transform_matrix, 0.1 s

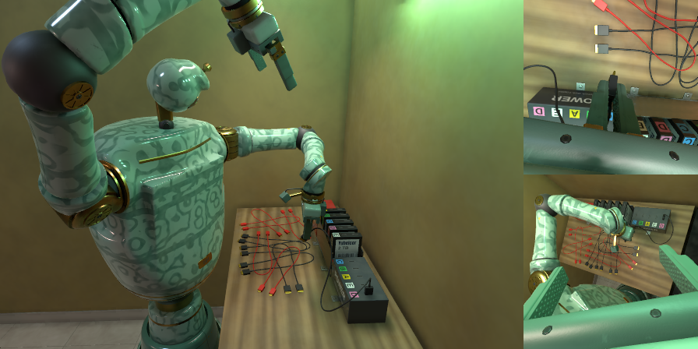R 367 21 690, 11 62 -78, 80 -52 -30, 110. L 375 228 206, -10 0 -100, -41 91 4, 8. Base. Camera 645 -542 700, -46 82 -34, 88 48 -2
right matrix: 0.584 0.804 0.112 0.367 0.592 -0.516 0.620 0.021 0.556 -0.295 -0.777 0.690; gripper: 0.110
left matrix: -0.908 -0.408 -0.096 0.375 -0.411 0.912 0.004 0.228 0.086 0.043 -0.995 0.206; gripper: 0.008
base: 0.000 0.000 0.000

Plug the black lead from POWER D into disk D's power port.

right matrix: 0.584 0.804 0.113 0.367 0.592 -0.517 0.619 0.021 0.556 -0.294 -0.778 0.690
left matrix: -0.899 -0.434 0.056 0.397 -0.430 0.900 0.075 0.284 -0.082 0.043 -0.996 0.215; gripper: 0.000
